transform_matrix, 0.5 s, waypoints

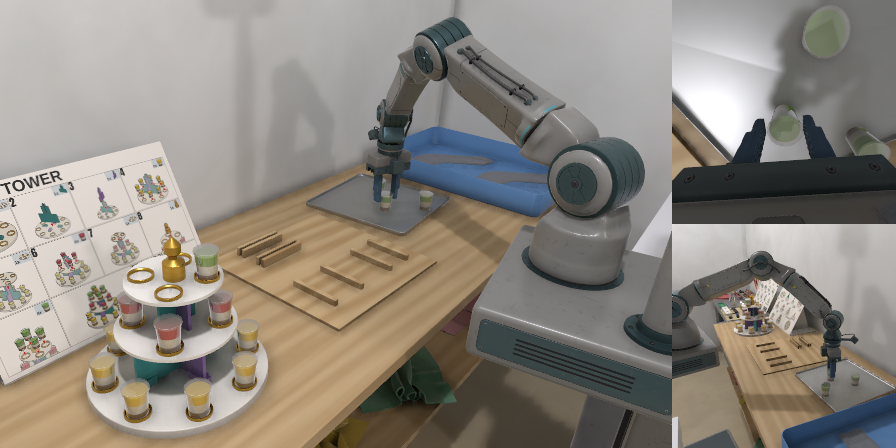R 561 -377 45, 0 -1 -100, -50 -87 1, 44. Camera 30 962 630, 41 -81 -43, -88 -47 6
matrix: 0.868 -0.496 -0.003 0.561 -0.496 -0.868 -0.011 -0.377 0.003 0.011 -1.000 0.045; gripper: 0.044

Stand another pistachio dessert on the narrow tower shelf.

matrix: 0.868 -0.497 0.001 0.562 -0.497 -0.868 -0.008 -0.369 0.005 0.007 -1.000 0.075; gripper: 0.033
